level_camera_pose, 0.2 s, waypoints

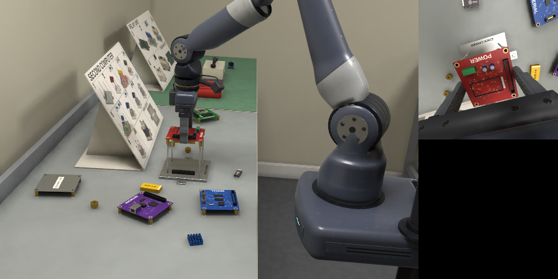R -41 490 1234, 0 100 0, -8 0 -100, 89. Base. Camera 605, 2 38 92, 100 -4 0
R490622558500600500492500400089 B500500500

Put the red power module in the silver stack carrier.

R490624559500600500492500400079
